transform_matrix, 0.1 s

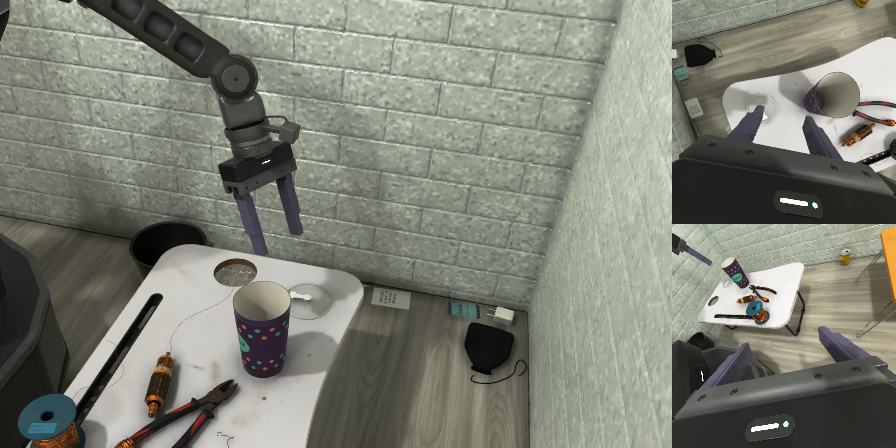R 441 -70 465, 16 76 -63, 93 -33 -17, 110. L 324 622 427, 36 8 -93, 24 -97 1, 65. Camera 1058 241 1073, -67 45 -60, 53 85 4
right matrix: 0.336 0.928 0.163 0.441 0.555 -0.334 0.762 -0.070 0.762 -0.165 -0.627 0.465; gripper: 0.110
left matrix: 0.902 0.242 0.357 0.324 0.227 -0.970 0.084 0.622 0.367 0.005 -0.930 0.427; gripper: 0.065

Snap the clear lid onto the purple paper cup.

right matrix: 0.335 0.928 0.164 0.441 0.554 -0.334 0.762 -0.070 0.762 -0.164 -0.626 0.465
left matrix: 0.830 0.282 0.481 0.304 0.249 -0.959 0.133 0.643 0.499 0.009 -0.867 0.408; gripper: 0.101
